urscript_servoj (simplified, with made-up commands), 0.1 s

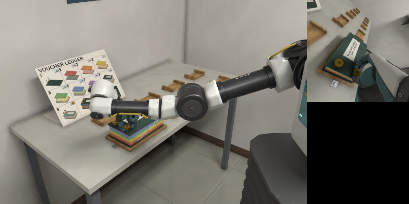R joints 64 3 29 -28 -113 123, 569 -357 92, 0 1 -100, -68 -74 -1, 22, tips 15 28 125, 24 65 125, 6 65 125, -10 43 56, -22 42 51. Torso joints 333. Base. Camera 403 518 651, 6 -89 -45, -100 -5 -2
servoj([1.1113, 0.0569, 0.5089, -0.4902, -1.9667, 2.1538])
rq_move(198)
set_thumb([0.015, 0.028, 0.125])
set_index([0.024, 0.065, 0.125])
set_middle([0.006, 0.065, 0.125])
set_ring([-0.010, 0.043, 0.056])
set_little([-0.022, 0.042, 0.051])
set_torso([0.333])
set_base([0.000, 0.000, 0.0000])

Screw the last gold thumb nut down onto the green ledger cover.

servoj([0.9722, 0.0449, 0.7685, -0.5857, -1.9456, 1.8750])
rq_move(183)
set_thumb([0.014, 0.024, 0.125])
set_index([0.024, 0.068, 0.125])
set_middle([0.006, 0.068, 0.125])
set_ring([-0.010, 0.042, 0.056])
set_little([-0.021, 0.041, 0.051])
